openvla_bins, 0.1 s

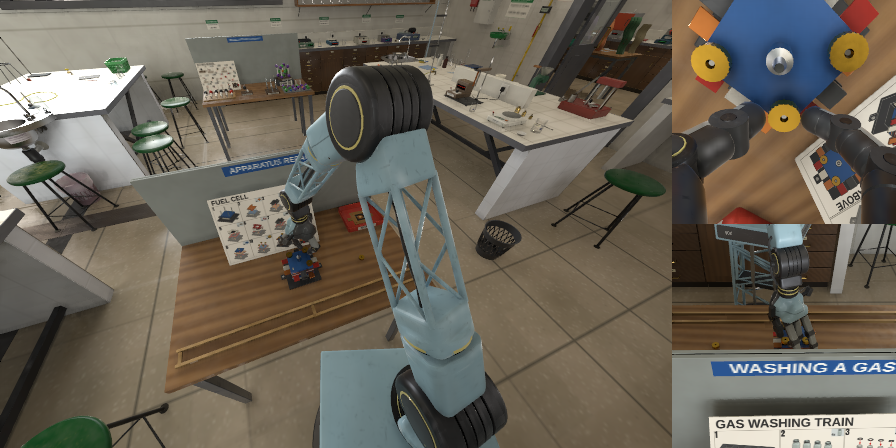R -131 101 938, 0 68 73, -85 -38 36, 28, tips 0 -27 176, 30 106 171, 0 24 178, -30 104 172. Camera 1644, 0 -69 -73

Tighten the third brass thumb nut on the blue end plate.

128 128 128 128 101 100 50 128 128 128 128 130 127 128 128 128 128 130 127
